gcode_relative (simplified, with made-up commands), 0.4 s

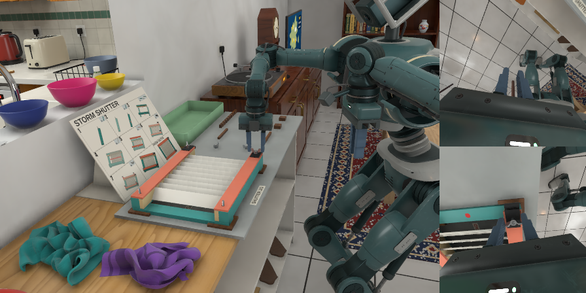R 416 -99 92, 1 1 -100, -96 29 -1, 34. L 254 330 252, 0 0 -100, -8 -100 0, 18. Base. Camera 613 1101 616, -6 -92 -39, -100 8 -5

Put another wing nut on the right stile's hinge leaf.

T1 G91 G1 X-2.8 Y2.4 Z0.9 A0.1 B-0.1 C-31.8 S0.0
